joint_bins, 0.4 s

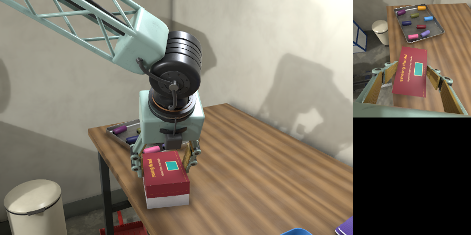R joints 13 56 66 34 60 -104, 1042 -57 66, 15 47 -87, 96 -29 0, 103. Torso joints 25. Base. Camera 747 -680 484, 43 82 -38, 89 -46 1

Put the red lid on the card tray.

128 128 128 128 128 128 172 128 128 128 128
